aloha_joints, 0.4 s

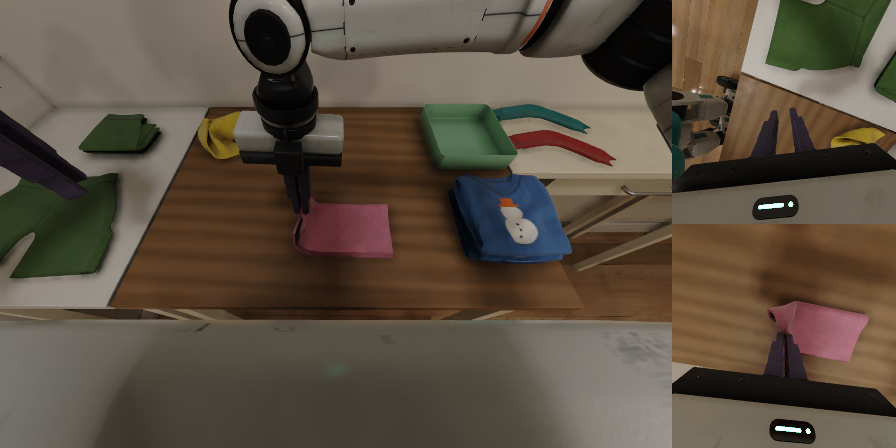R joints 105 5 -96 93 105 -82 87, 384 63 92, 0 5 -100, 0 -100 -5, 4. L joints 91 79 -63 114 100 -113 -23, 363 391 174, 4 0 -100, 87 50 3, 22. Torso joints 268. Base. Head 0 58. Camera 139 0 422, 53 0 -85, 0 -100 0
[1.586, 1.372, -1.107, 1.989, 1.754, -1.977, -0.399, 0.17, 1.833, 0.081, -1.668, 1.630, 1.831, -1.437, 1.525, 0.03, 0.268, 0.000, 0.000, 0.000, 0.002, 1.018]

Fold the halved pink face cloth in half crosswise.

[1.586, 1.372, -1.107, 1.989, 1.754, -1.978, -0.399, 0.17, 1.830, 0.244, -1.631, 1.768, 1.827, -1.403, 1.510, 0.00, 0.268, 0.000, 0.000, 0.000, 0.002, 1.018]
